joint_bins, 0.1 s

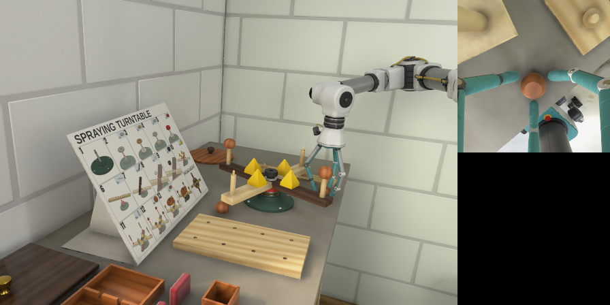R joints 98 69 -103 117 -94 80 34, 424 -269 819, -1 0 -100, -97 -26 0, 48, tips 0 -31 199, 26 15 199, -26 16 199. Torso joints 287. Base. Camera 324 855 1270, 34 -89 -30, -93 -37 5

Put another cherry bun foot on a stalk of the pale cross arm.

128 128 128 128 128 128 128 71 128 128 128 128 128 128 128 128 128 128 128 128 128
